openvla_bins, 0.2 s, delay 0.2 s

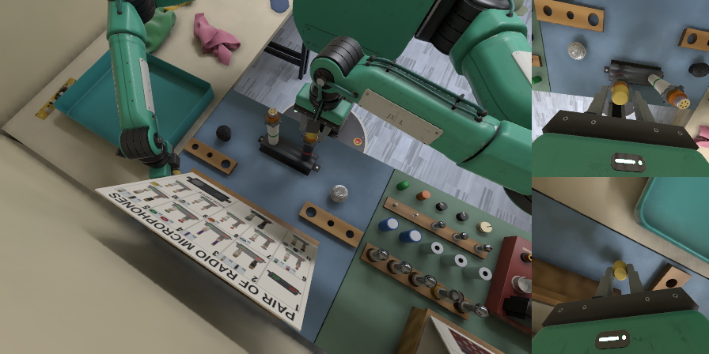R -292 -11 765, 3 33 94, -9 -94 34, 26. L 121 -118 610, -1 37 93, -84 -50 19, 47. Base. Camera 745, -4 -33 -94

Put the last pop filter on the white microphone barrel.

148 101 116 126 128 128 58 128 126 122 128 128 128 109 128 128 128
